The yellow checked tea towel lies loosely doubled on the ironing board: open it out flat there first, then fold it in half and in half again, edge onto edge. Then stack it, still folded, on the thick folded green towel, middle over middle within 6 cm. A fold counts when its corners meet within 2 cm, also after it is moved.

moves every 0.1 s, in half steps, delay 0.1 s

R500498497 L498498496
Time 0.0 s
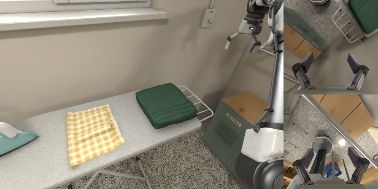C540 R725571347500600500593500464096e698492276 L620571419500600500407500536096e591514344

R500494497 L500494497
R498486499e503492508 L500486497e503496508
R498472499e503476508 L500474497e502482507
R498458496e503464508 L498460496e502468507
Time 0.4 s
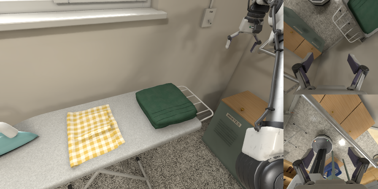C540 R726569347500600500593500464096e699491276 L620570419500600500407500536096e592513344

R498448496e503460505 L498448496e502466507
R498442496e502458504 L498440496e502464507
R498448499e502460507 L498446496e502466507
R498456499e503462508 L498456496e503468508
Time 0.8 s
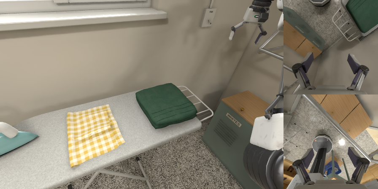C540 R725559347500600500593500464096e698482276 L620559418500600500407500536096e591504344

R498456499e503462508 L498456499e503466508
R500456497e503460508 L498456499e503466508
R500456497e503460508 L498456496e502464507
R500454497e503460508 L500454494e502466507
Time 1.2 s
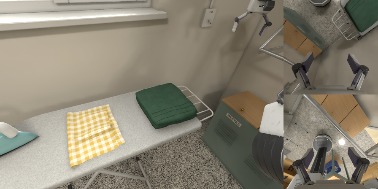C540 R725550347500600500593500464096e698473276 L620550419500600500407500536096e591495344

R500454497e503462508 L498454496e503466508
R500454497e503462508 L500454497e503466508
R498456496e503460508 L500456497e503466508
R498454496e503460508 L500454497e503464508
